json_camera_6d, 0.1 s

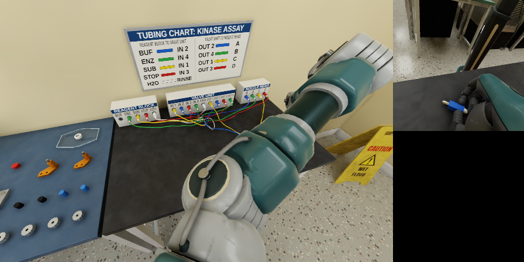R 433 91 634, 31 72 62, -42 69 -59, 0, tips 18 36 105, 19 59 106, 7 44 65, -10 41 57, -21 41 52. Base. Head -72 46. Camera 516, 0 -69 -72
{"arm": {"position": [0.433, 0.091, 0.634], "rotation": [0.854, 0.082, -0.514, -0.421, 0.690, -0.589], "gripper": 0.000, "thumb": [0.018, 0.036, 0.105], "index": [0.019, 0.059, 0.106], "middle": [0.007, 0.044, 0.065], "ring": [-0.010, 0.041, 0.057], "little": [-0.021, 0.041, 0.052]}, "base": [0.000, 0.000, 0.000], "head": [-1.259, 0.803]}

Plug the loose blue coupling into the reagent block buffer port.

{"arm": {"position": [0.432, 0.088, 0.632], "rotation": [0.854, 0.085, -0.514, -0.422, 0.691, -0.587], "gripper": 0.000, "thumb": [0.020, 0.053, 0.095], "index": [0.022, 0.042, 0.096], "middle": [0.007, 0.045, 0.063], "ring": [-0.011, 0.042, 0.056], "little": [-0.021, 0.041, 0.052]}, "base": [0.000, 0.000, 0.000], "head": [-1.259, 0.803]}
